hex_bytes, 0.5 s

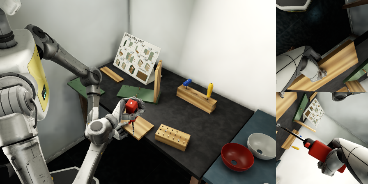R 22 659 731, 98 4 18, -17 -18 97, 0, tips 17 39 130, 23 57 131, 6 48 130, -12 56 129. L -64 980 931, 70 1 71, 1 -100 0, 10, tips 16 -36 134, 25 -62 135, 6 -62 135, -12 -62 131. Base. Camera 1736, 0 61 79, 100 0 0

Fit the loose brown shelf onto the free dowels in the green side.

8028037FF800800800FFF8008008008008008008008008008008008007FE80179D800800800FFF8008008008008008008008008008088107F4800800800
